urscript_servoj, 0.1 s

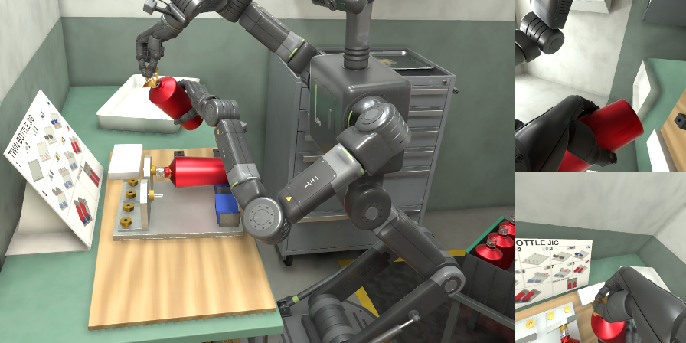R joints 132 22 -100 87 85 -102 111, 538 -118 365, 13 11 -98, 64 -77 0, 0, tips 15 40 124, 16 54 125, 6 44 71, -10 41 63, -21 40 56. L joints 55 7 -53 110 41 -42 -27, 449 -193 238, 62 -57 -54, 22 79 -57, 71, tips 15 -2 125, 21 -89 128, 4 -87 126, -12 -88 122, -27 -98 106. Torso joints 248. Base. Camera 554 1194 762, -21 -86 -46, -98 21 5
servoj([2.2954, 0.3867, -1.7415, 1.5166, 1.4891, -1.7826, 1.9387]) # right
rq_move(255) # right
set_thumb([0.015, 0.040, 0.124]) # right
set_index([0.016, 0.054, 0.125]) # right
set_middle([0.006, 0.044, 0.071]) # right
set_ring([-0.010, 0.041, 0.063]) # right
set_little([-0.021, 0.040, 0.056]) # right
servoj([0.9558, 0.1185, -0.9282, 1.9194, 0.7186, -0.7387, -0.4680]) # left
rq_move(66) # left
set_thumb([0.015, -0.002, 0.125]) # left
set_index([0.021, -0.089, 0.128]) # left
set_middle([0.004, -0.087, 0.126]) # left
set_ring([-0.012, -0.088, 0.122]) # left
set_little([-0.027, -0.098, 0.106]) # left
set_torso([0.248])
set_base([0.000, 0.000, 0.0000])

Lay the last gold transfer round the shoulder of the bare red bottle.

servoj([2.2981, 0.3824, -1.7390, 1.5034, 1.4898, -1.7856, 1.9287]) # right
rq_move(254) # right
set_thumb([0.015, 0.041, 0.124]) # right
set_ring([-0.010, 0.041, 0.062]) # right
servoj([0.9584, 0.1187, -0.9275, 1.9222, 0.7182, -0.7428, -0.4667]) # left
rq_move(105) # left
set_thumb([0.011, -0.057, 0.114]) # left
set_index([0.020, -0.069, 0.128]) # left
set_middle([0.005, -0.068, 0.122]) # left
set_ring([-0.012, -0.085, 0.122]) # left
set_little([-0.028, -0.097, 0.106]) # left
set_base([0.000, 0.000, 0.0001])
